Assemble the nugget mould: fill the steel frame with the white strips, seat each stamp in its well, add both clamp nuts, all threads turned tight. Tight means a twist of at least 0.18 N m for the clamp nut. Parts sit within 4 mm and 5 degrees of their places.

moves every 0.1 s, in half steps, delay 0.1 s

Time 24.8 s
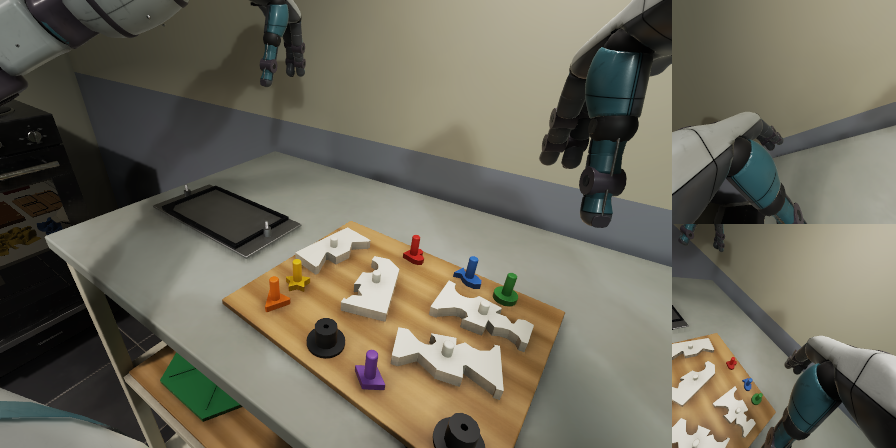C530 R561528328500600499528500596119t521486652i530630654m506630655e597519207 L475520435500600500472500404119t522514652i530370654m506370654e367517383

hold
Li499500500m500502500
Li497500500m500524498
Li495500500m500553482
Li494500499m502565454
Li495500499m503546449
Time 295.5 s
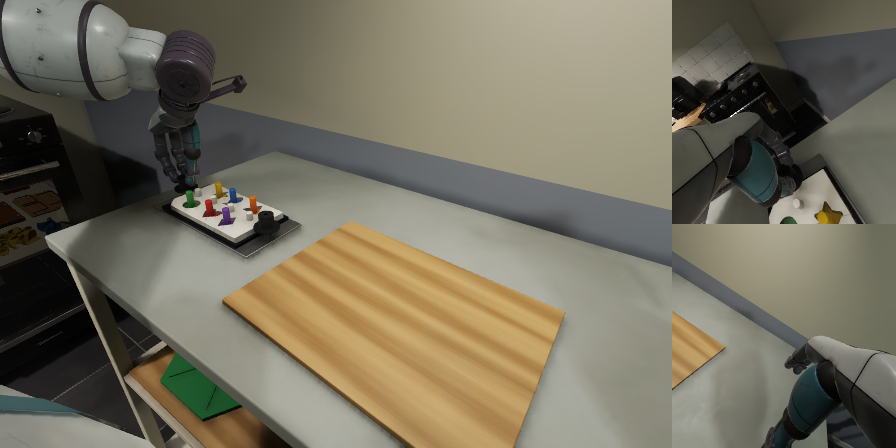C530 R598528272500600500559500580119t521486652i530630654m506630655e584566186 L423570421500600500580500440017t522462653i534425655m509423655e336501372

hold
Li500499500m500499500
Lt500501500
L500500500t500503500i500498500m500497500
Lt500507499i499492499m500494499
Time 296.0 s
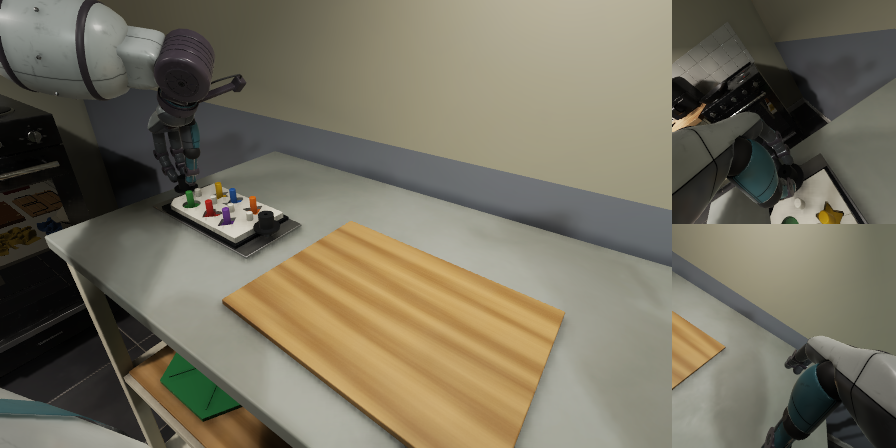C530 R598528272500600500559500581119t521486652i530630654m506630655e584566186 L422570421500600500580500440021t522464653i534423655m509421655e336500372

Lt499507500i499490499m500494499
Lt499503501i499493500
Li500498500
Lt500499500i500501500
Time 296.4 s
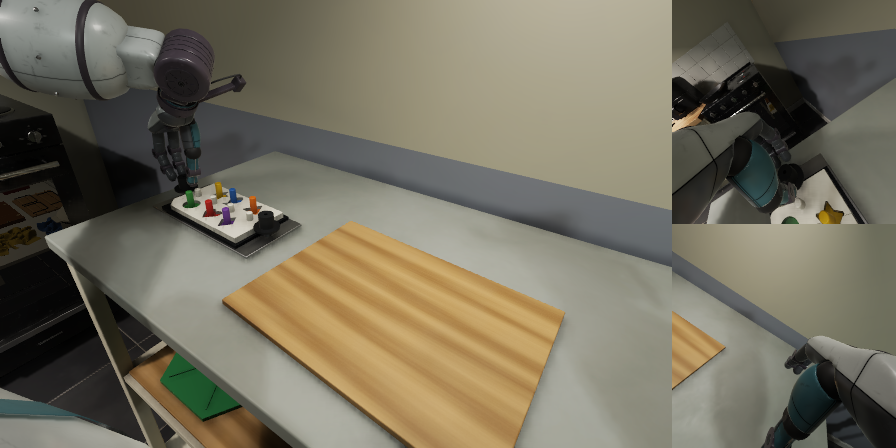C530 R598528272500600500559500581119t521486652i530630654m506630655e584566186 L422570421500600500580500440035t521470653i533413655m509415654e336500372

hold
hold
L498502500
hold
L498500500500506500500e498490496
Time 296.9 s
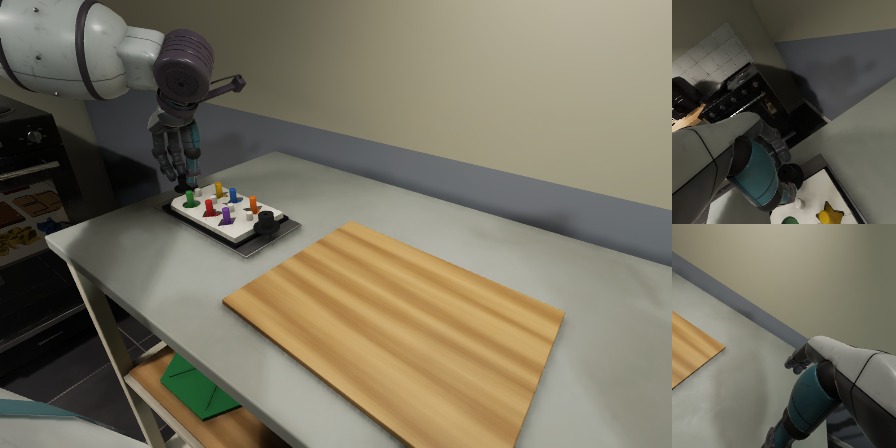C530 R598528272500600500559500580119t521486652i530630654m506630655e584566186 L422570421500600500580500440034t521469653i533415654m509415654e336501372

L500500500500532500500
L500500500500562500500
L498500498500578500500e425506466
L496500500500582500500
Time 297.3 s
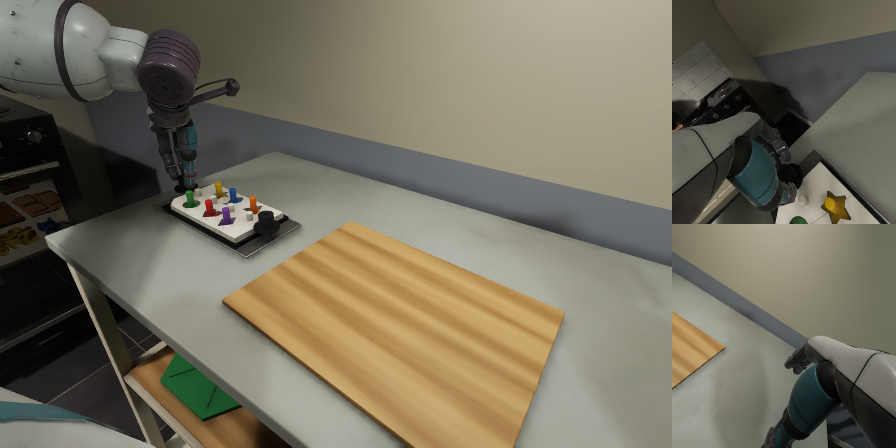C530 R598528272500600500559500581119t521486652i530630654m506630655e584566186 L422570421499600500554500416034t521469653i533415654m509415654e327500368

L498500500500582498500
L498500500498582498500e416522455
L498500498498582498500
L498498500500582498500
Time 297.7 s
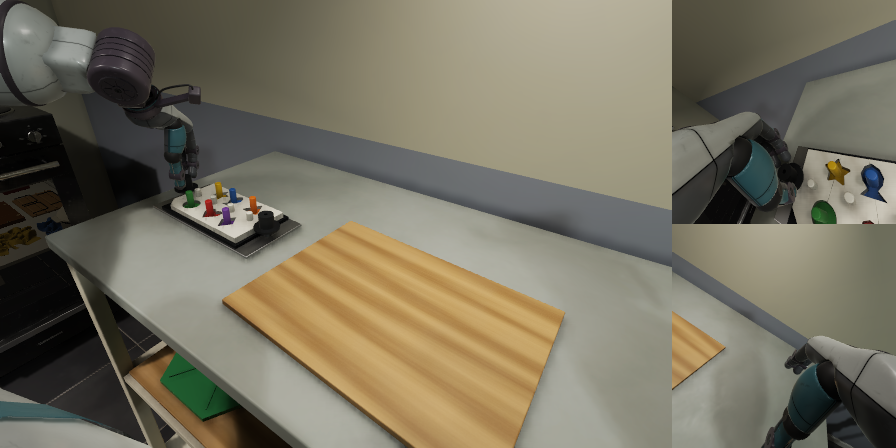C530 R598528272500600500559500581119t521486652i530630654m506630655e584566186 L422570421498600499499499400034t521469653i533415654m509415654e312504360

L496502500500582496500e436526457
L496500502498582496500
L498500500498578496500
L500500500498576498500
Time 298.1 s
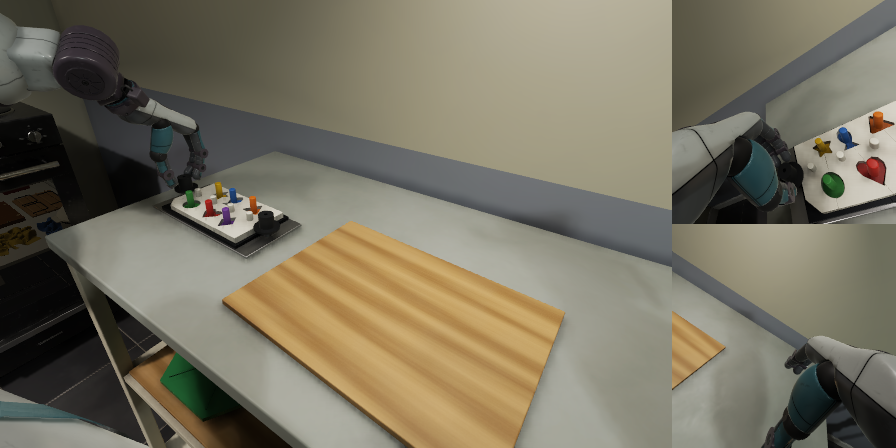C530 R598528272500600500559500581119t521486652i530630654m506630655e584566186 L422570421499600500439499421034t521469653i533415654m509415654e302509354

L500500502500574498500
L498498504498572498500e492516497
L498500502498570498500
L500500502498572498500
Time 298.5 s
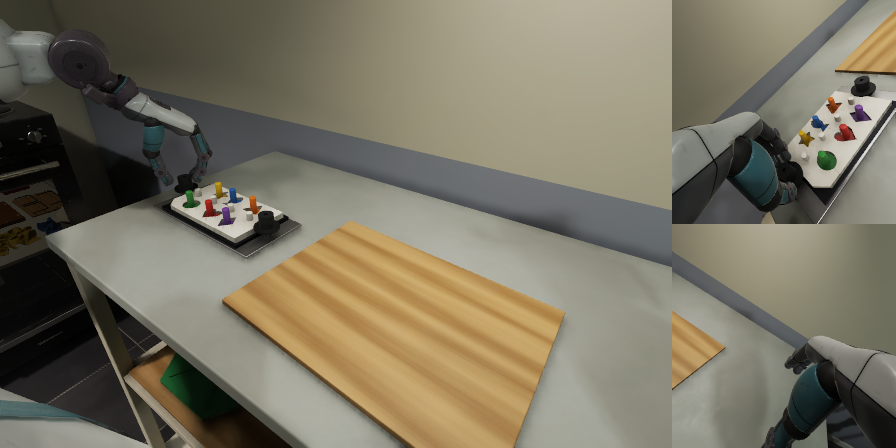C530 R598528272500600500559500580119t521486652i530630654m506630655e584566186 L421569421499600501411499455034t521469653i533415654m509415654e301512353

L500502502498576498500
L500500502496578500500e537522534
L500500502496580500500
L502500502498582500500
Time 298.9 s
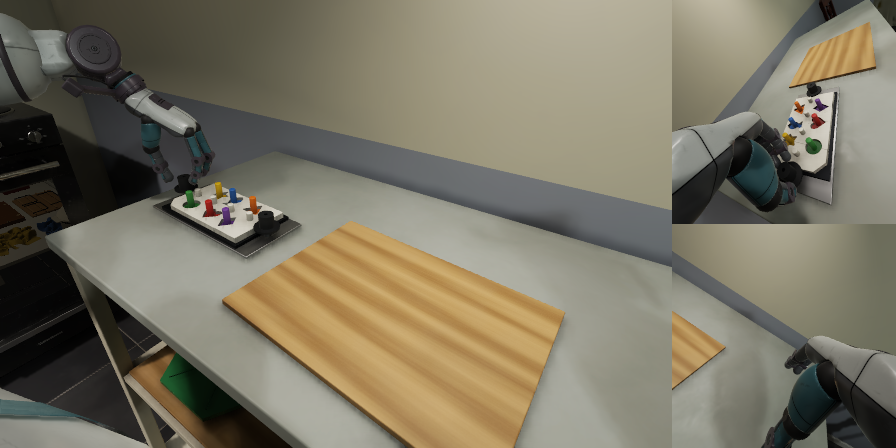C530 R598528272500600500559500581119t521486652i530630654m506630655e584566186 L421569421500600501400500508034t521469653i533415654m509415654e307517359

L502500502498582500500e567514549
L502500500498582502500
L502500500498582502500e580500548
L504500500498582504500
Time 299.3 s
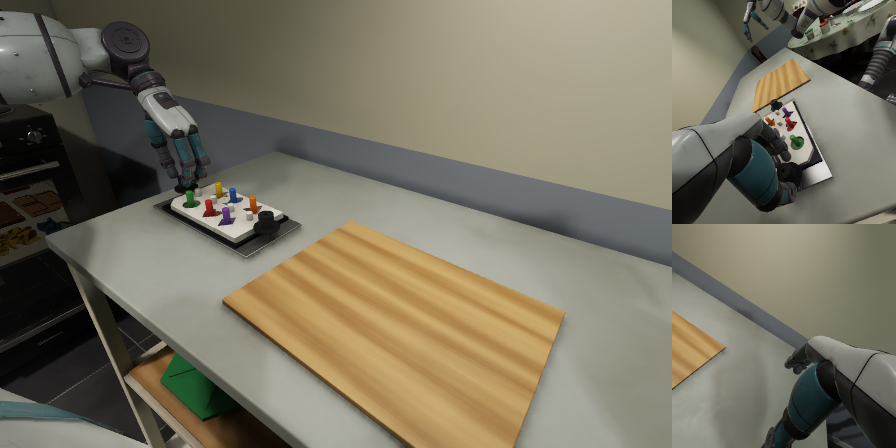C530 R598528272500600500559500580119t521486652i530630654m506630655e584566186 L421569422501600501421500561034t521469653i533415654m509415654e320520368

L504500500498570504500
L502500500498542504500
L500500500
hold
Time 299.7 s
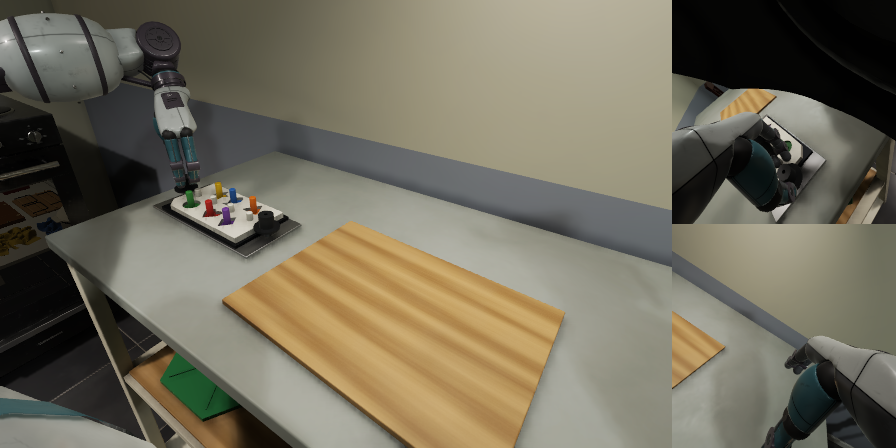C530 R598528272500600500559500581119t521486652i530630654m506630655e584566186 L421569422500600500445500583034t521469653i533415654m509415654e329521373

hold
Lt500498500i500502500m500502500
L502502500500500500500t500495500i500504500m500505500
Li500504500
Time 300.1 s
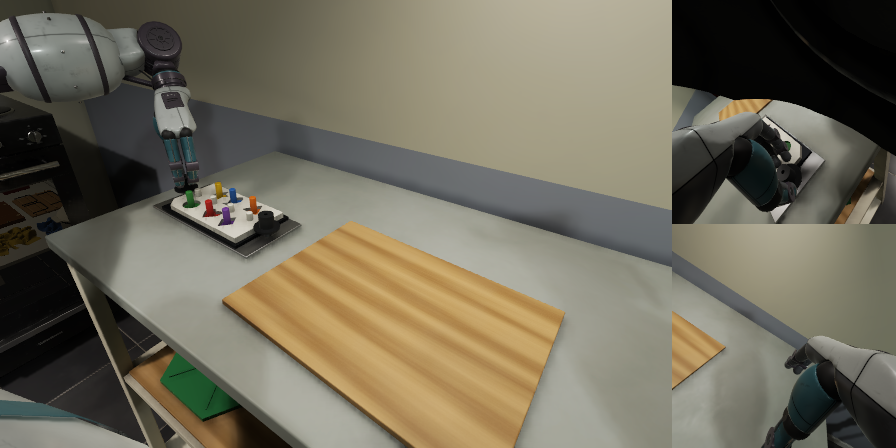C530 R598528272500600500559500580119t521486652i530630654m506630655e584566186 L422569422500600500445500583030t522467653i533417654m509417654e330520373

Lt500496500i500504500m500505500
Lt500496500i500504500m500505500
Lt500496500i500504500m499500500
Lt500496500i500504500m500499500
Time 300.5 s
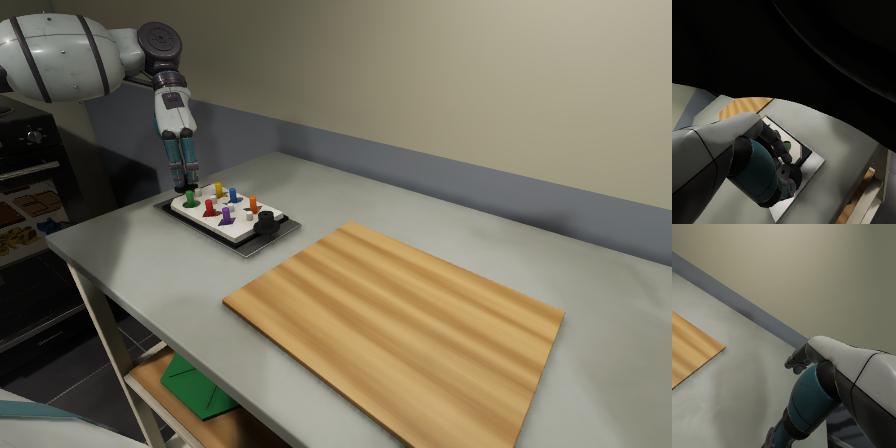C530 R598528272500600500559500580119t521486652i530630654m506630655e584566186 L422569422500600500445500583021t522463653i533422654m509421655e330521373

Lt500501500i500505500
Lt500494498i500502499m500505498
Lt501486496i499506498m500509497
Lt501484495
Lt501485496i499506498m499508498
L500500500i499507498m499508497
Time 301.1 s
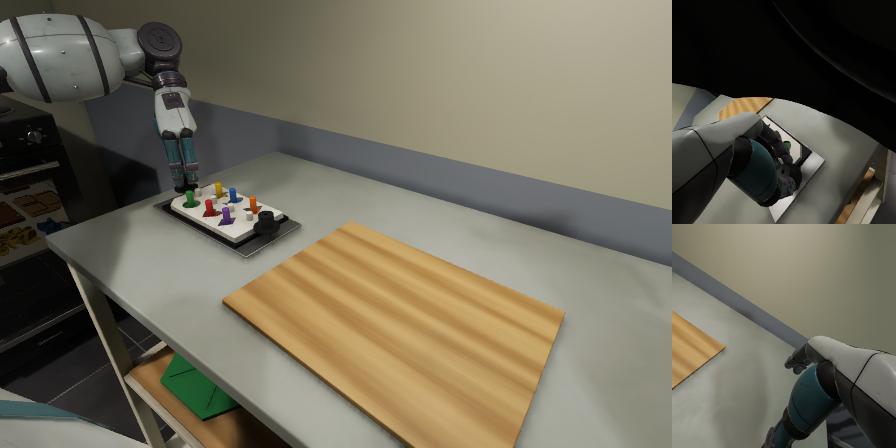C530 R598528272500600500559500581119t521486652i530630654m506630655e584566186 L422569422500600500445500583018t522461653i534423654m509421654e330521373

L500502500t501485496m499509497
hold
Lt501484495
L502504500t501483495i498508498m500509497
Lt501482495
Lt501480494i498509497m500510496
L502506500
hold
Lt501479493
L502506500
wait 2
L502502500
L502500500500496500500
L502500500500470500500e473494487
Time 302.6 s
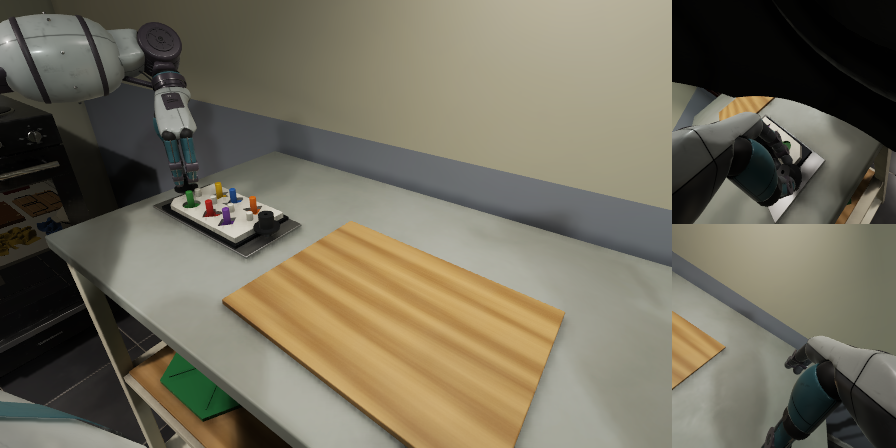C530 R598528272500600500559500580119t521486652i530630654m506630655e584566186 L422570421500600500444500583017t522460653i533424654m509422654e329521373

L502500498500442500500
L502500498500428498500e431492463
L500500500500426498500
L502500500502426498500
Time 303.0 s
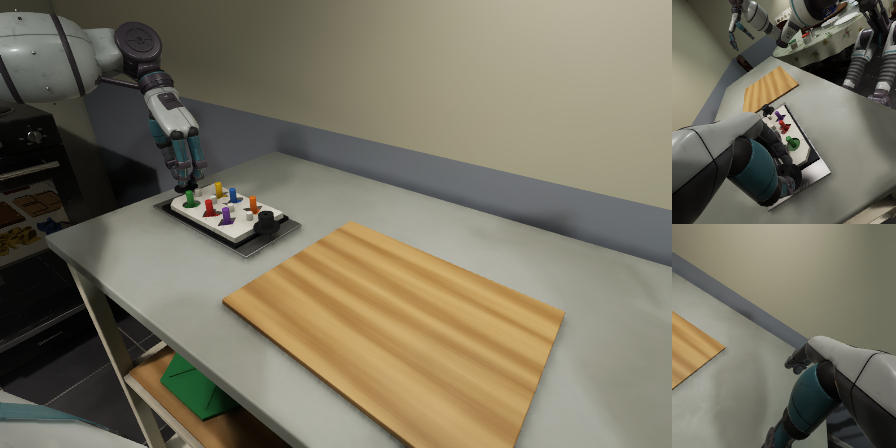C530 R598527272500600500559500581119t521486652i530630654m506630655e584566186 L422569421499600500413499550017t522460653i533424654m509422654e318519367

L502500500502424498500e436490457
L502500500502424498500
L500500502502426496500
Re500500502 L500502502502426496500e456478461
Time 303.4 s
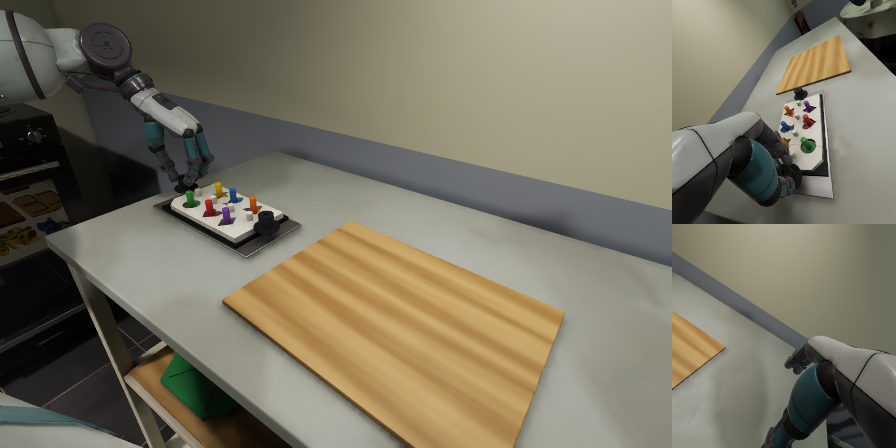C530 R598528272500600500559500580119t521486652i530630654m506630655e584566186 L422569421499600500400499498017t522460653i533424654m509422654e306517359

L500502500502426498500
L500502500502426498500
L502502500500432498500
L500502502500454498500e491484489
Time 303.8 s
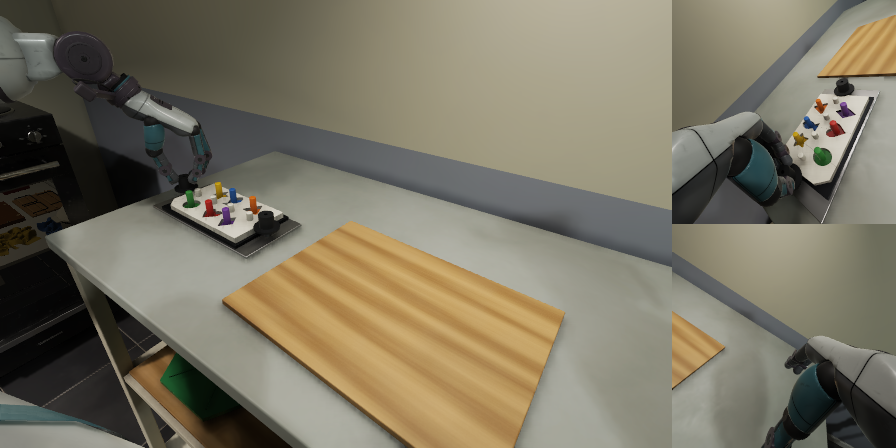C530 R598528272500600500559500580119t521486652i530630654m506630655e584566186 L422570421500600500414500449017t522460653i533424654m509422654e301512353

hold
L500502502502496500500
hold
hold
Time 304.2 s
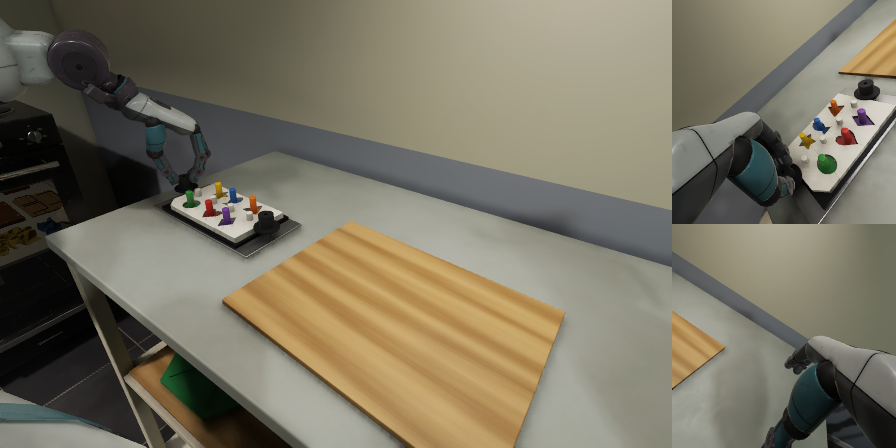C530 R598528272500600500559500580119t521486652i530630654m506630655e584566186 L422570421500600500419500441017t522460653i533424654m509422654e300510352

L498500502
L498500502500496500500
L500500502500474500500
L500500502500448500500
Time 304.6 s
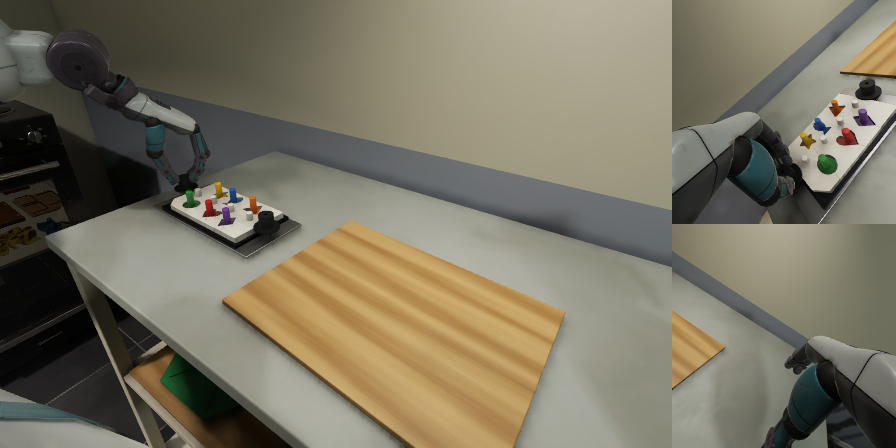C530 R598528272500600500559500580119t521486652i530630654m506630655e584566186 L422569421500600500423500436017t522460653i533424654m509422654e300510352

L500500502500432502500e515474508
L500500502500428502500
L500500502502426502500
L500502500502426500500e540476526
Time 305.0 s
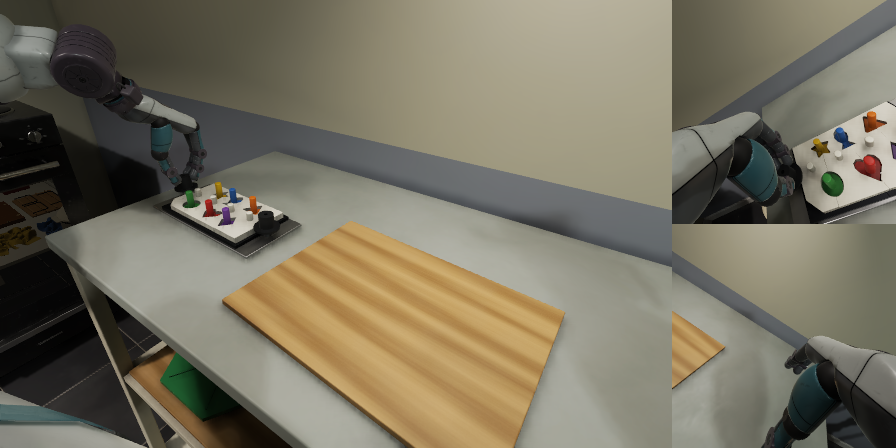C530 R598528272500600500559500580119t521486652i530630654m506630655e584566186 L422569421500600499463500407017t522460653i533424654m509421654e304506355

L500502502502426500500
L500502502500426502500
L500502502500426504500e568470539
L500502502500428504500
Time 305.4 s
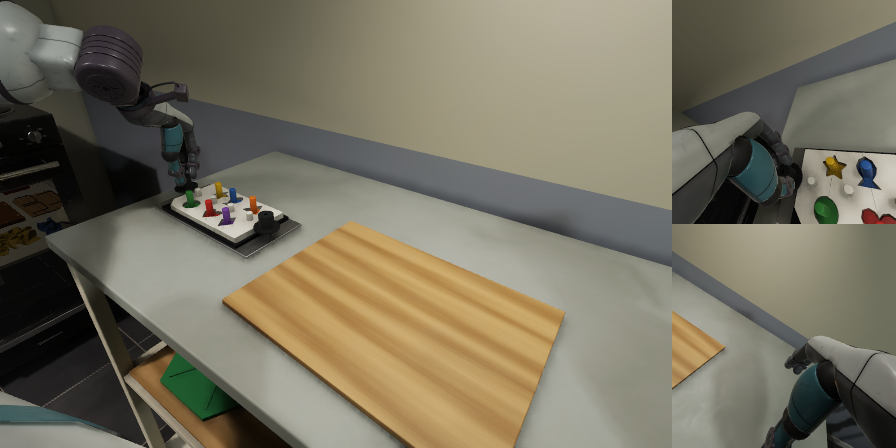C530 R598528272500600500559500580119t521486652i530630654m506630655e584566186 L422569421501600500515499401017t522460653i533424654m509422654e315501362

L500502500502428504500
L500502500500430502500e575484536
L500502500500452502500
hold
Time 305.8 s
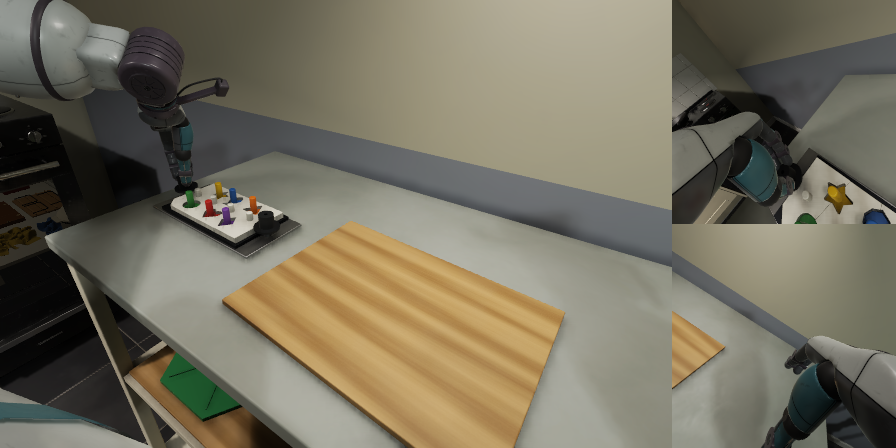C530 R598528272500600500559500580119t521486652i530630654m506630655e584566186 L423570421501600500557499418017t522460653i533424654m509421654e328498368

L498500500
hold
Lt502484495i499507498m499509497
Lt501494498i500503499m500503499
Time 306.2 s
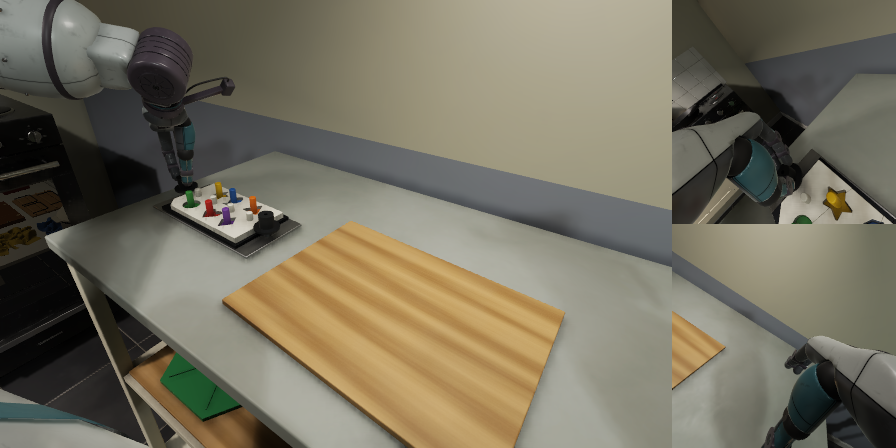C530 R598528272500600500559500580119t521486652i530630654m506630655e584566186 L423569421500600500559500419017t522460653i533424654m509421655e329498368

Lt500501500i500499500m501500500
L498502500m500499500
Lm500499500
Lt499500500i500499500m500499500
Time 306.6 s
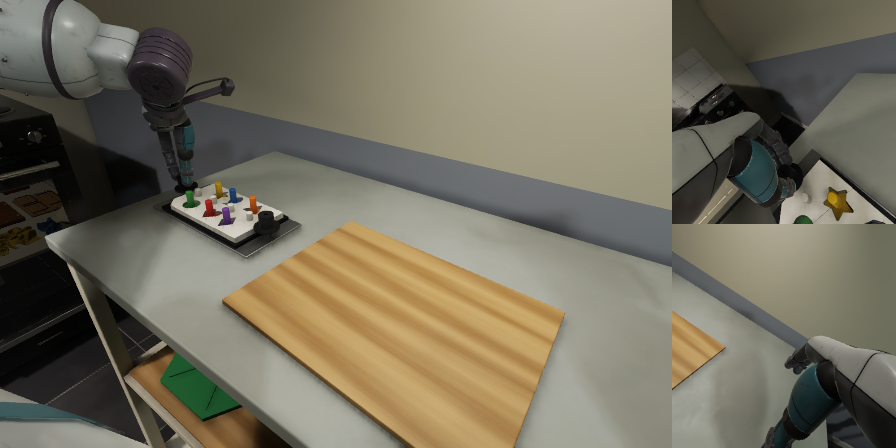C530 R598528272500600500559500581119t521486652i530630654m506630655e584566186 L422570421500600500558500419021t522463653i533423654m509420655e329498368

Lt500502500i500497500m500497500
Lt500506500i500493500m500494500
Lt500507500
Lt500504500m500498500
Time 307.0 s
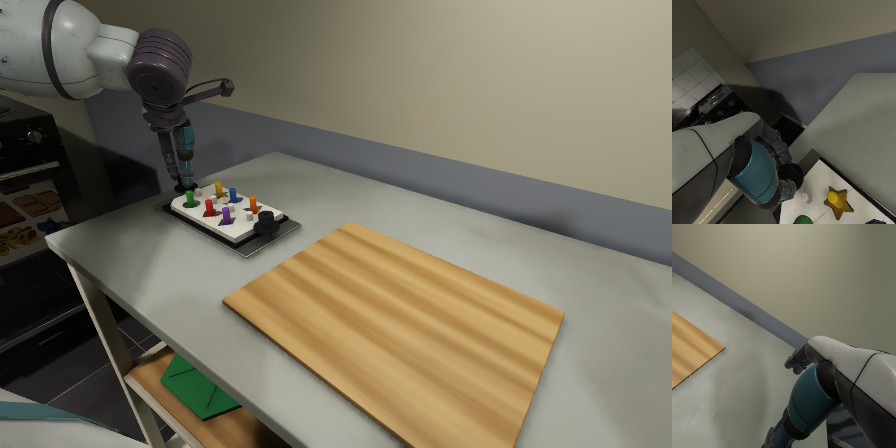C530 R598528272500600500559500581119t521486652i530630654m506630655e584566186 L422570421500600500558500419032t522468653i533417654m509415655e329498368

hold
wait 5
L498500502
hold
L498502500500502500500
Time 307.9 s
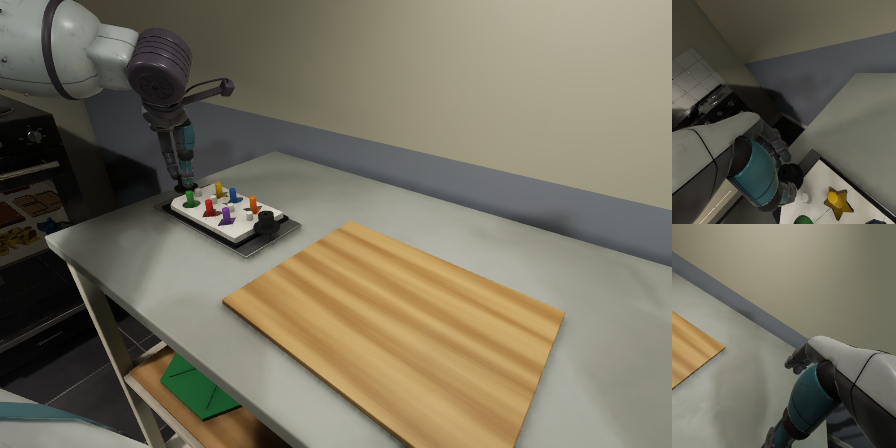C530 R598528272500600500559500580119t521486652i530630654m506630655e584566186 L422570421500600500558500419033t522469653i534415654m509415655e328498368

L500502500500528500500
L500500500500558500500e443508472
L498498498500578500500
L496498498500582500500
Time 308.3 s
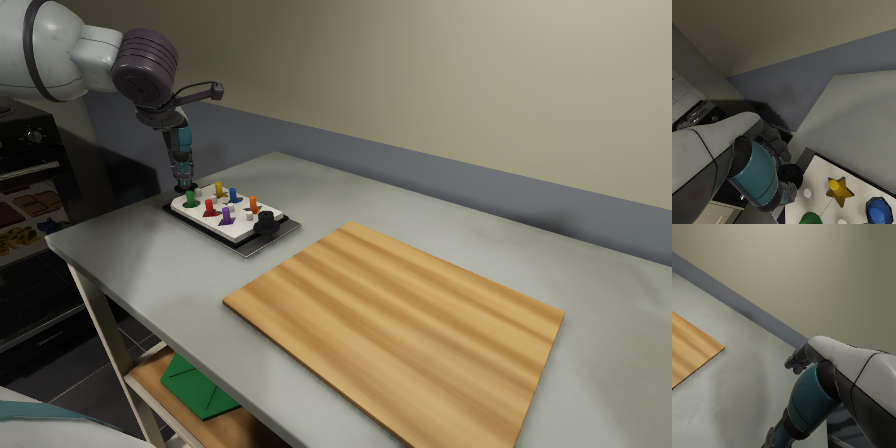C530 R598528272500600500559500581119t521486652i530630654m506630655e584566187 L422570421499600500528500404033t522469653i533415654m509415655e320499364

L496502500500582498500e422526456
L498502500498582498500
L500500500498582498500
L498500500498582496500e447526465
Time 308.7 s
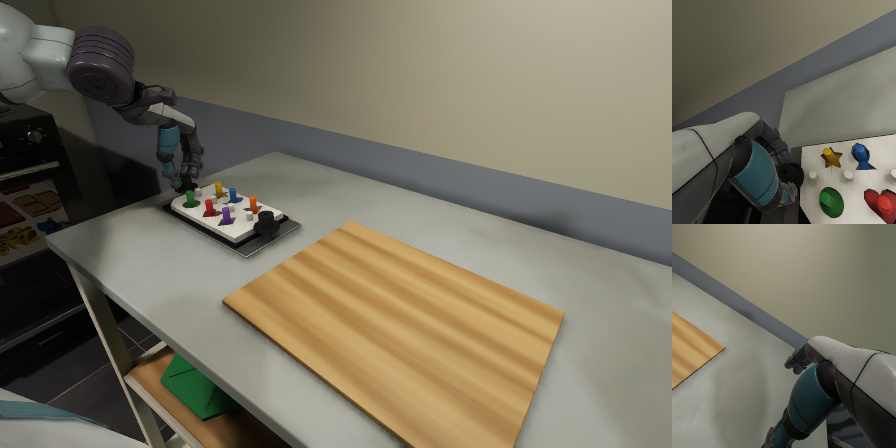C530 R598528272500600500559500580119t521486652i530630654m506630655e584566186 L422570421498600499471499404033t522469653i533415654m509415655e306505356

L498500500500580496500
L498498502500576496500
L500500502498574498500
L498500502498572498500
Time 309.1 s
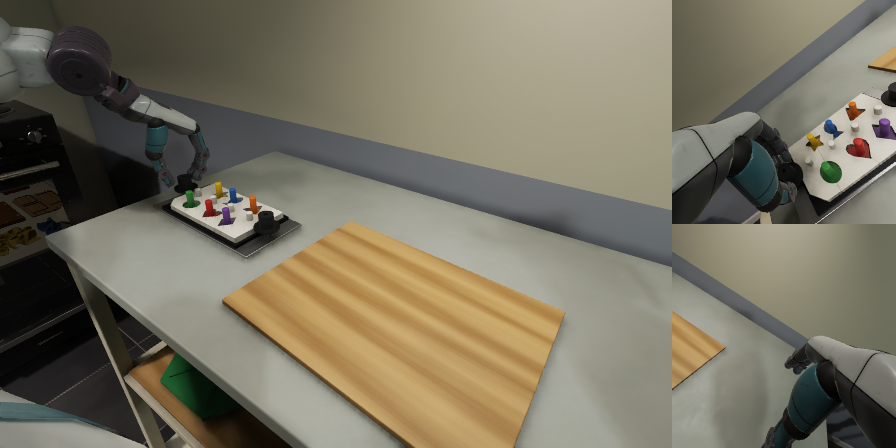C530 R598528272500600500559500581119t521486652i530630654m506630655e584566186 L421570421499600500425499434033t522469653i533415654m509415655e301509353

L500500502498570498500e505520509
L500500502498572498500
L500500502498574498500
L500502502498578500500e535526534
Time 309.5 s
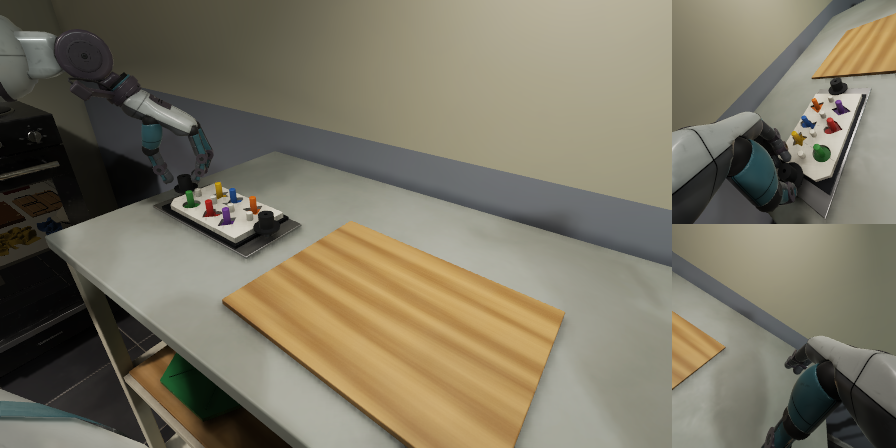C530 R598528272500600500559500580119t521486652i530630654m506630655e584566186 L421569421500600501402500479033t522469653i533415654m509415655e303514355

L500502502498580500500
L502500500496582500500e556516544
L502500500496582502500
L502500502498582502500
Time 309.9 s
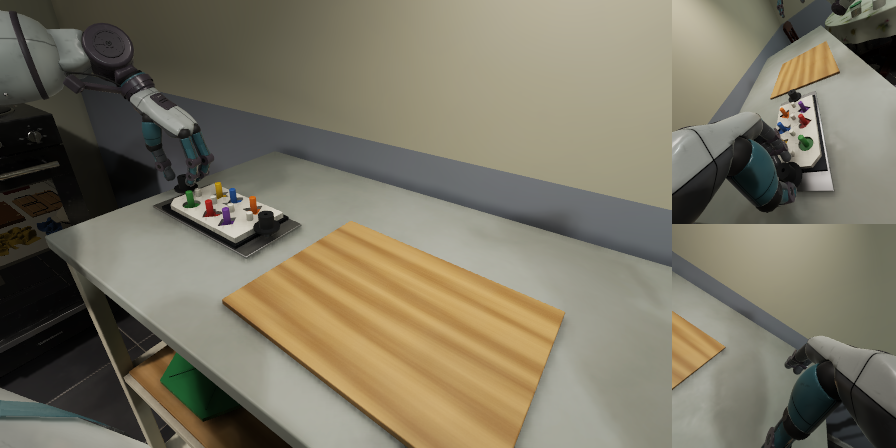C530 R598528272500600500559500580119t521486652i530630654m506630655e584566186 L421569422501600501406500535033t522469653i533415654m509415655e313518363

L502502500498582502500e578508548
L502500500498582502500
L504498500498572502500e576496540
L504500500498544504500
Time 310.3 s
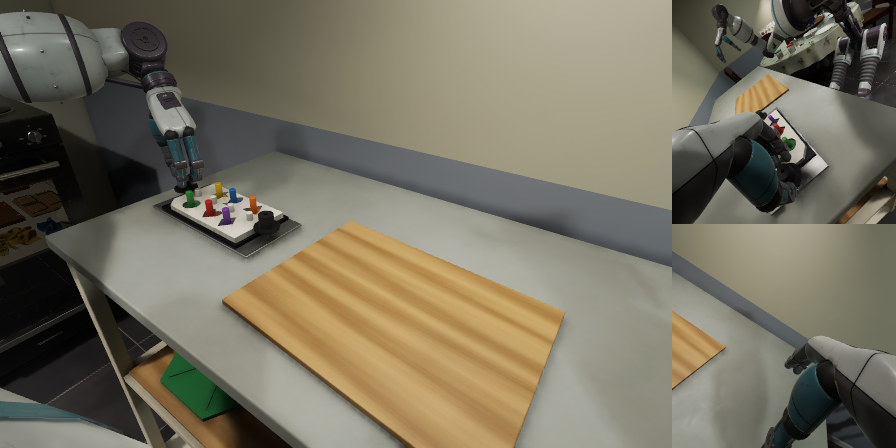C530 R598528272500600500559500580119t521486652i530630654m506630655e584566186 L421569422502600500439501579033t521469653i533415654m509415655e327519372

hold
hold
Lt500498500m500501500
L500500500500500500500t500495500i500503500m500505500
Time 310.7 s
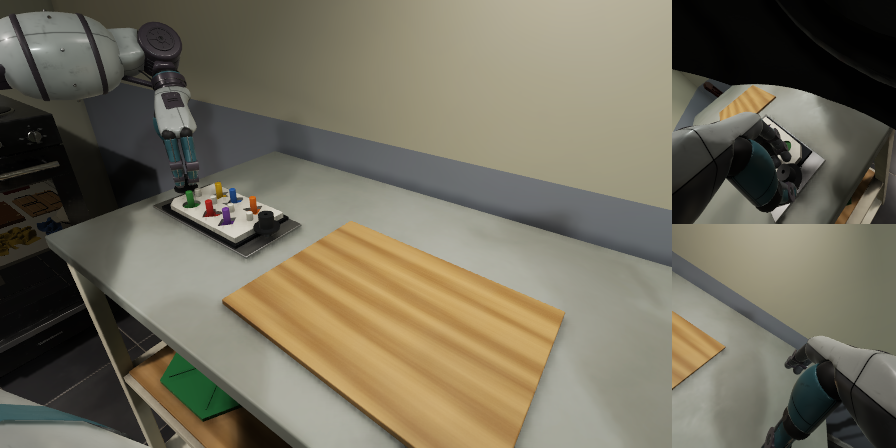C530 R598528272500600500559500581119t521486652i530630654m506630655e584566187 L421569422500600500444500583033t522469653i533415654m509415655e330519373

L502502500t500494500i500504500m500506500
Lm500506499
Lt500496500i500504500m500501499
Lt500496500i500504500
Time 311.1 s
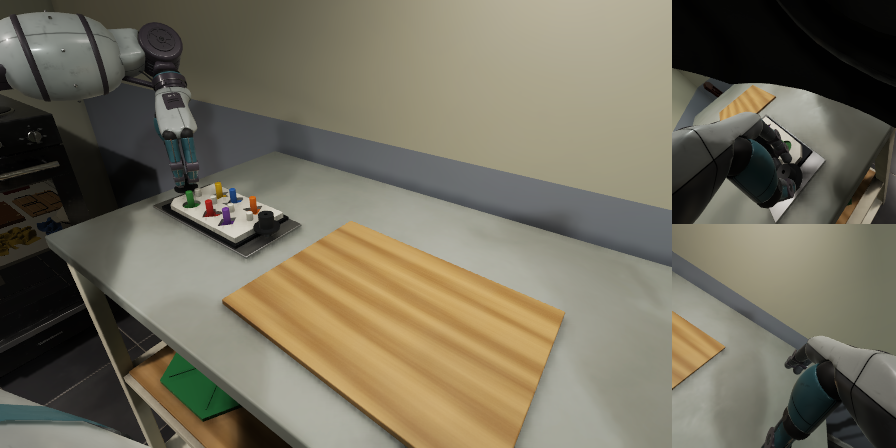C530 R598528272500600500559500580119t521486652i530630654m506630655e584566187 L422569422500600500444500583022t522463653i533420654m509420654e330519373

Lt500501500i500504500
Li500504500
Lt500494498i500501499m499503499
Lt501485496i499504498m499506498
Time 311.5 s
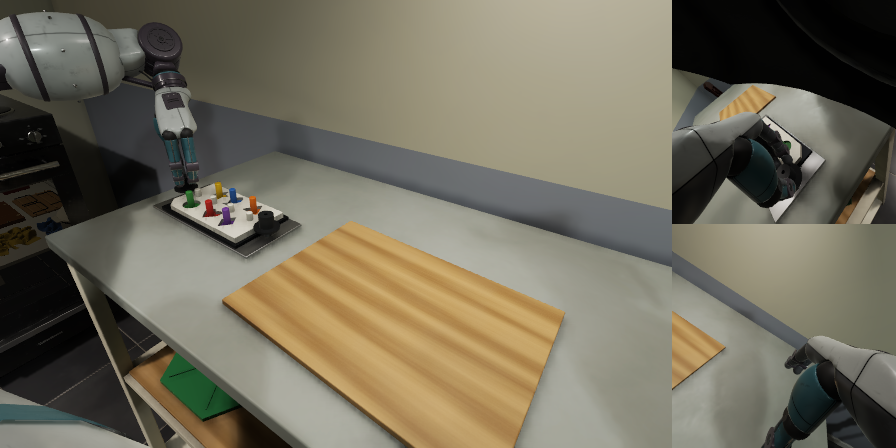C530 R598528272500600500559500580119t521486652i530630654m506630655e584566187 L422569422500600500444500583021t522463653i534423654m509420654e330519373

Lt502480494i499507497m499508497
Lt501483495m500509497
L500502500i499508498
hold
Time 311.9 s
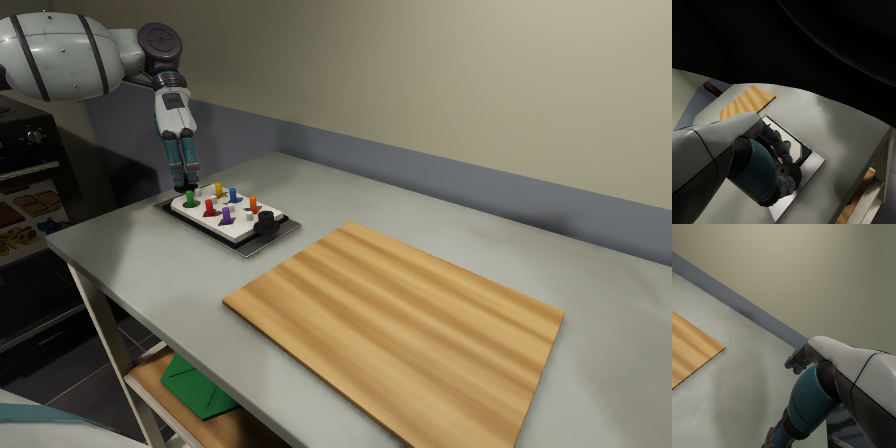C530 R598528272500600500559500580119t521486652i530630654m506630655e584566187 L422570422500600500444500583017t522460652i534424654m509420654e330519373

L500502498t501483495
Lm499509497
L502504500t501482494i498508497m499510496
L502504500t502481494
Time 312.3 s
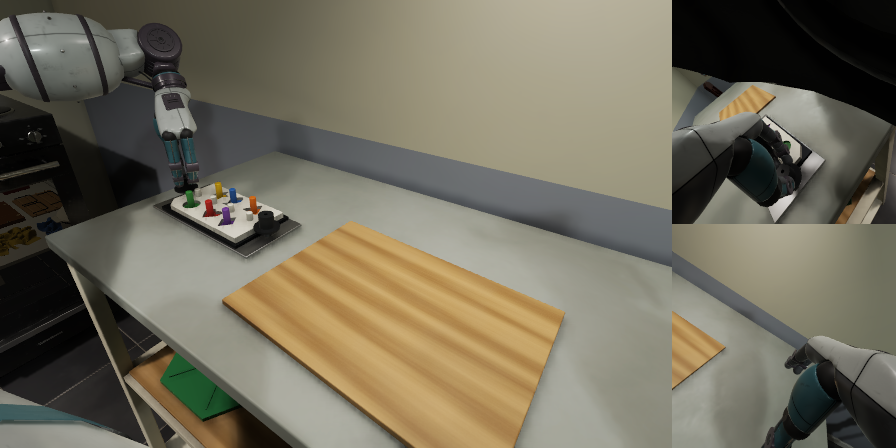C530 R598528272500600500559500581119t521486652i530630654m506630655e584566187 L422570422500600500444500583017t522460652i533424654m509421654e330519373

hold
L502504500
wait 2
L502500500
L502498500500496500500
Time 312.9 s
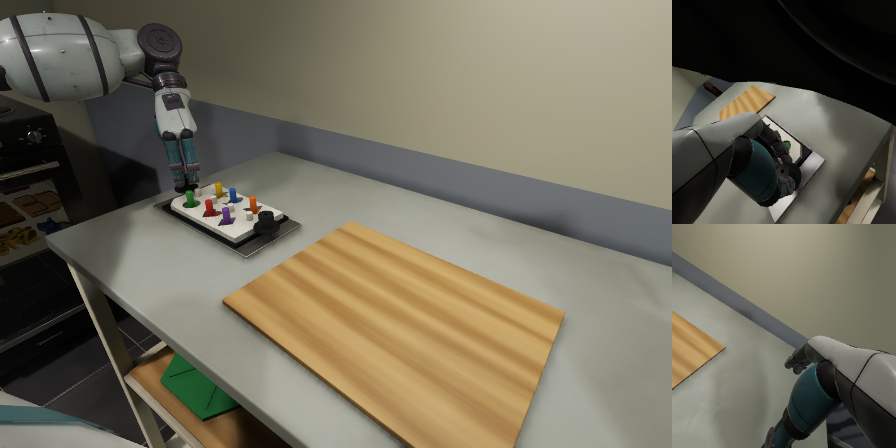C530 R598528272500600500559500581119t521486652i530630654m506630655e584566187 L422570422500600500444500583017t522460652i533424654m509421654e330519373

L502498500500474500500
L500498498500454500500e456494477
L500500498500462500500
hold
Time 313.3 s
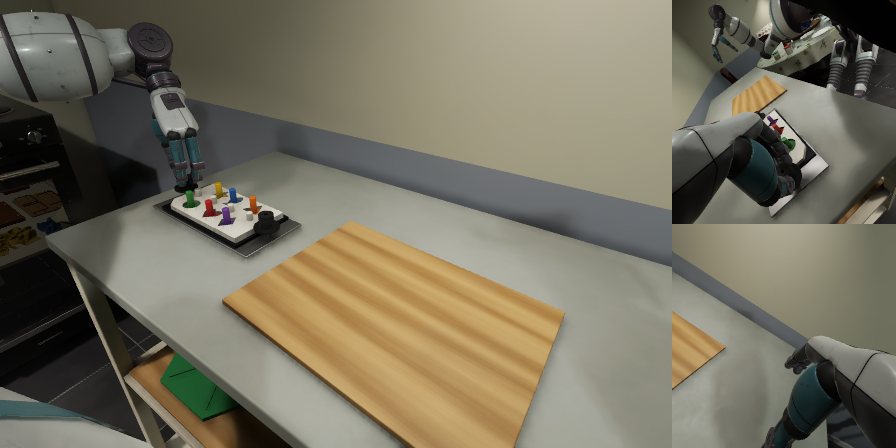C530 R598527272500600500559500581119t521486652i530630654m506630655e584566186 L422569421499600500427500569017t522460652i533424654m509421654e324518370

hold
L502500500500500498500
Lt500481494i499508498
hold
